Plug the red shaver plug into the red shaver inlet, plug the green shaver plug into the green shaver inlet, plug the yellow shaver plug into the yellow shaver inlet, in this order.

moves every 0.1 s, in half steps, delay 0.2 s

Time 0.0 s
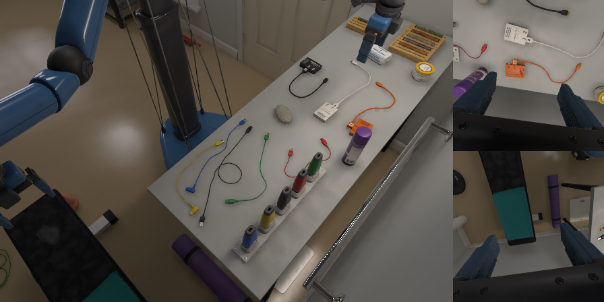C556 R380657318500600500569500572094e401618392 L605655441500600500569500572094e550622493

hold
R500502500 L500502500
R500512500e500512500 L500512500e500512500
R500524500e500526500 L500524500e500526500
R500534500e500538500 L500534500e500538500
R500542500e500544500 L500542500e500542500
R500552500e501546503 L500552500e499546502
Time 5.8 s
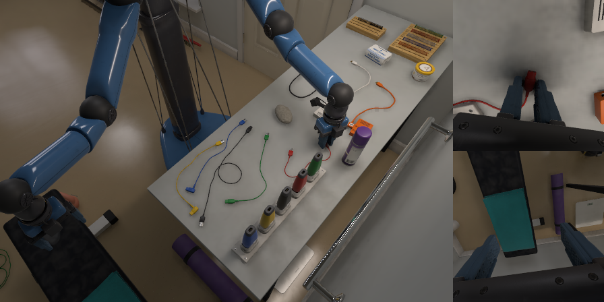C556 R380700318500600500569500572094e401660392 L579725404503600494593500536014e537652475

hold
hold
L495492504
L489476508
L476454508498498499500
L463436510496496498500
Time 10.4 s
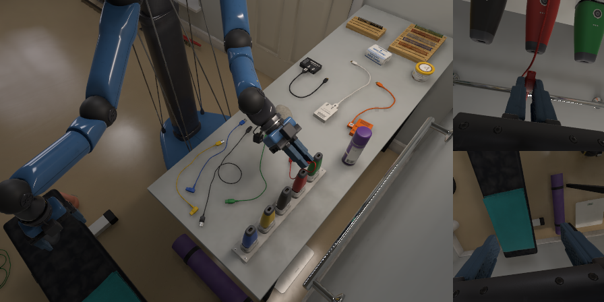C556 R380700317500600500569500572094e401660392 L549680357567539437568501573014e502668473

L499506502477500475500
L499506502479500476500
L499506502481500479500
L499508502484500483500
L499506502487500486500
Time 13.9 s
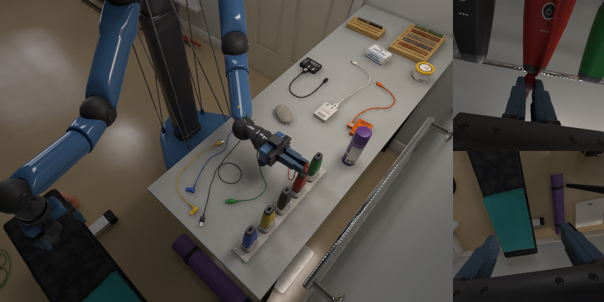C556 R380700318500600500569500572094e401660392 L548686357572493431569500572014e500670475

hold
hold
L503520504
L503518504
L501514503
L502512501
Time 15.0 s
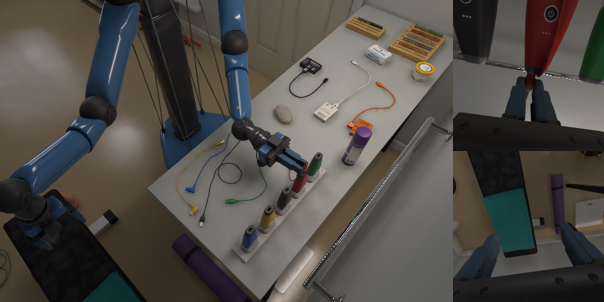C556 R380700318500600500569500572094e401660392 L548686357572493431569500572014e500669474

L505514503
L507510504
L507508504
L506508501
L507508499
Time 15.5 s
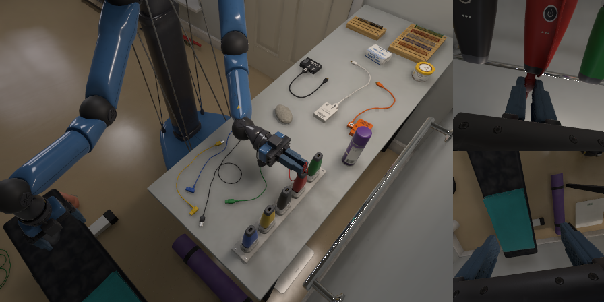C556 R380700318500600500569500572094e401660392 L548686357572493431569500572014e500670475

L507508499
L506508497
L507506495500500500500
L506510497
L504514497
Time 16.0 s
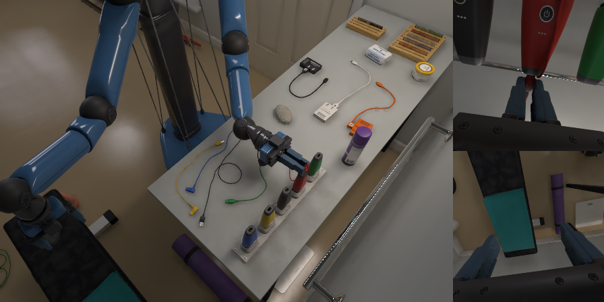C556 R380700318500600500569500572094e401660392 L549687357572494431569500572014e501668474

hold
hold
hold
hold
L503514499503500504500
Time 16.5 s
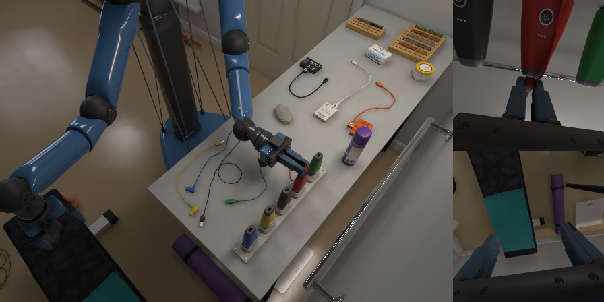C556 R380700318500600500569500572094e401660392 L549687357572493431569500572014e501668473

L502520501
L500526500
L500532500504500505500
L500536500
L500534500508500506500
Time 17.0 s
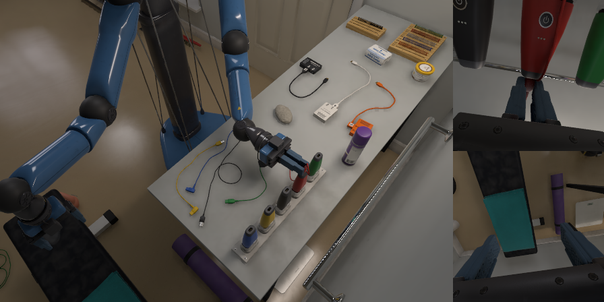C556 R380700318500600500569500572094e401660392 L549688357572493431569501573014e501667472

L500534500
L500532500506502505500
L500524500503502504500
L500514500502500501500
L500506500502500501500
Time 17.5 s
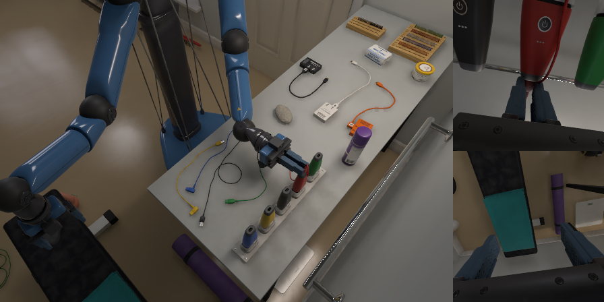C556 R380700318500600500569500572094e401661393 L549689357572493431569500572014e501667472

L500500500500500500500
L500498500
hold
hold
L500512500501500503500
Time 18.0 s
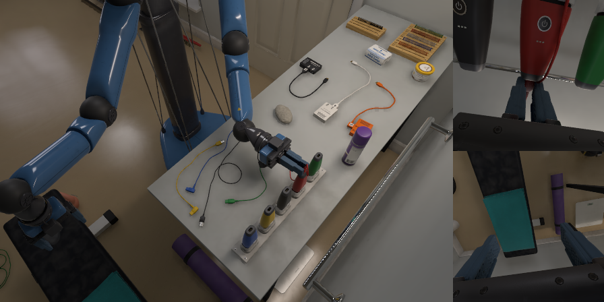C556 R380700318500600500569500572094e401661392 L549689357572493431569500572014e501668473

L500524500504500505500
L500526500
hold
L500516500503500504500
L500506500502500501522
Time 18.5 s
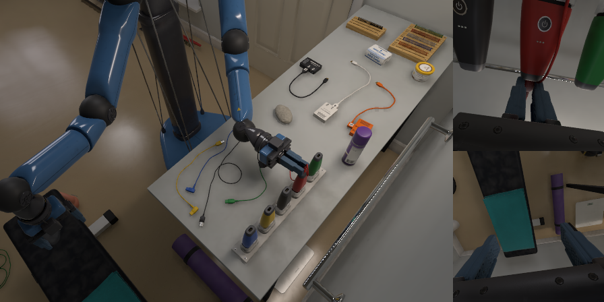C556 R380700318500600500569500572094e401660392 L549689357572493431569500573014e501666472

L500504500500500500500
hold
hold
hold
L502504501
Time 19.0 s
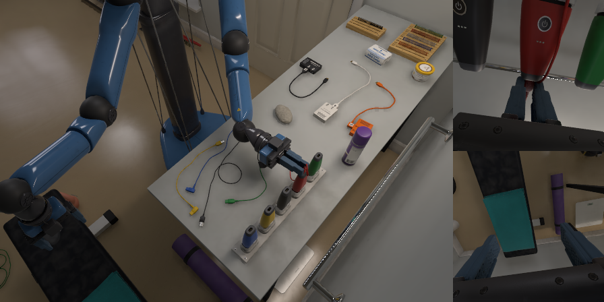C556 R380700318500600500569500572094e401660392 L549689357572493431569500573029e501667473

hold
hold
hold
hold
R513502505492498503460 L486498513
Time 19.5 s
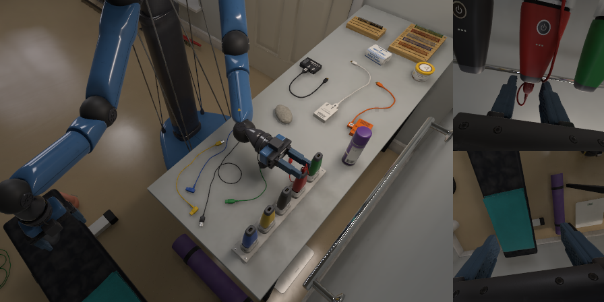C556 R380700318500600500569500572094e401660392 L549689357572493431569500573036e501668473

R531504509482494504460 L472498528
R556504518478490504460 L459498544504500505500
R576502523476488503500 L455496558509500509500
R590504526479486501460 L468498567513500514500
R596506527483482498460 L484498570517500520500
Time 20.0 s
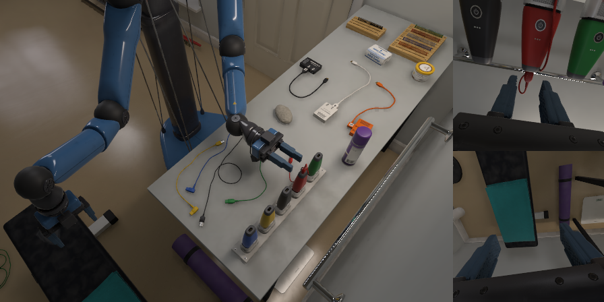C556 R394701322498598482563516576070e408675402 L540689368572501431569500572036e497682486

R599506526488480498473 L501498577521500524500
R601506527490480497500 L513496583526500524500
R603506528491480495500 L526494590526498524500
R601504527494480495500 L536494595525498526500
R601504527496480495500 L544494597523500525500
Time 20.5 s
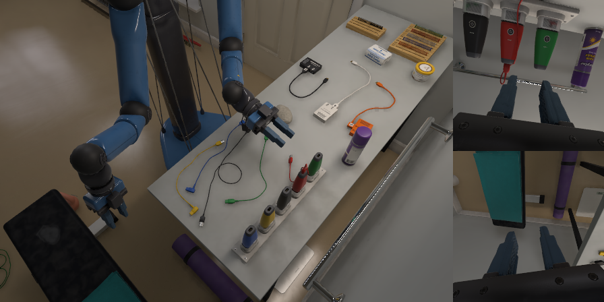C556 R420702328504596471550523584036e419687414 L541688388569529434569500572036e497694504

R603504528497478496500 L550494595520500522500
R603504528500478496500 L555494594518498518500
R603504528501478494500 L560492594517498515500
R601506527501478494500 L561492592515498514500
R601506527503476495500 L561492590513496514500
